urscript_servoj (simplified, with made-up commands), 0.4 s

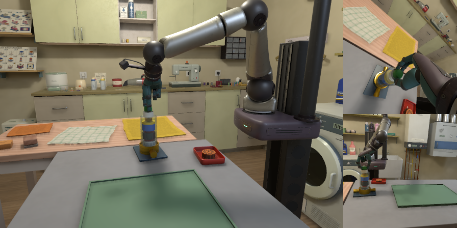R joints -51 40 -47 83 -9 71 99, 558 69 1016, 0 0 -100, 9 -100 0, 24, tips 14 27 124, 24 66 125, 6 65 124, -10 43 56, -22 41 51. Torso joints 664. Base. Camera 549 940 1187, -9 -97 -22, -100 10 0
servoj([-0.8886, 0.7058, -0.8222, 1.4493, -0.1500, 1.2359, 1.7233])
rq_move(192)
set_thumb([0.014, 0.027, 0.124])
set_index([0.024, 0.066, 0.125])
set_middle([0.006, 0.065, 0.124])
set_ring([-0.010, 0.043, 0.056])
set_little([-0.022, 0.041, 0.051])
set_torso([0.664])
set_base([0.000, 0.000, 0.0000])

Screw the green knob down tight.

servoj([-0.6595, 0.9624, -0.8654, 1.0261, 0.2134, 1.8635, 2.3044])
rq_move(232)
set_thumb([0.018, 0.047, 0.118])
set_index([0.023, 0.057, 0.122])
set_middle([0.006, 0.058, 0.122])
set_ring([-0.010, 0.042, 0.056])
set_little([-0.021, 0.041, 0.052])
set_base([0.000, 0.000, -0.0004])
